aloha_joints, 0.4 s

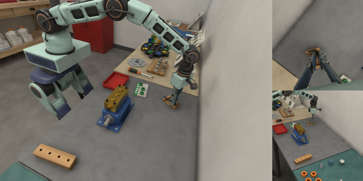R joints -2 67 10 53 -11 60 -138, 698 71 37, 2 -1 -100, -51 -86 0, 13. Torso joints 390. Base. Camera 651 -516 541, -22 73 -64, 92 37 10
[-0.038, 1.162, 0.171, 0.925, -0.198, 1.048, -2.401, 0.09, 0.390, 0.000, 0.000, 0.000]

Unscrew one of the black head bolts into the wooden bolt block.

[0.016, 0.913, 0.172, 1.271, -0.179, 0.959, -2.338, 0.09, 0.390, 0.000, 0.000, 0.000]
